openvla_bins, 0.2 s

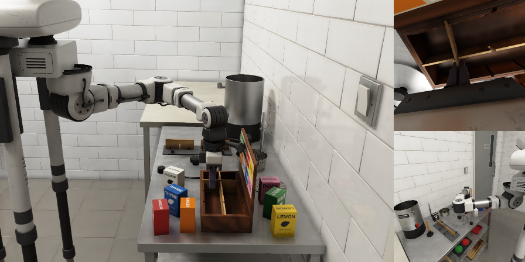R 49 169 1215, -2 94 33, 1 33 -94, 3. Base. Camera 607, 2 -94 -34

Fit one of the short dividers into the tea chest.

128 130 129 128 129 127 56 128 128 128
